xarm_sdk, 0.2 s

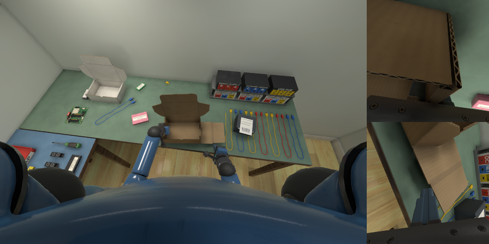R 361 -197 56, 73 1 -69, 68 -17 71, 0. L 498 118 26, 51 -13 -85, 5 99 -13, 13. Base. Head 0 62. Camera 92 1 881, 47 0 -88, 0 -100 0
right.set_servo_cartesian([361.1, -197.2, 56.2, 133.9, -7.6, 83.7])
right.set_gripper_position(0)
left.set_servo_cartesian([498.0, 117.6, 25.8, -171.6, 31.1, -178.5])
left.set_gripper_position(119)
base.move(0.0, 0.0, 0.0)
head.move(0.0, 61.9)

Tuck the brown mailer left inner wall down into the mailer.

right.set_servo_cartesian([361.9, -200.0, 30.3, 130.0, -1.4, 85.1])
right.set_gripper_position(3)
left.set_servo_cartesian([499.1, 117.0, 22.4, -166.9, 31.1, -175.8])
left.set_gripper_position(1)
base.move(-0.1, -0.1, 0.0)
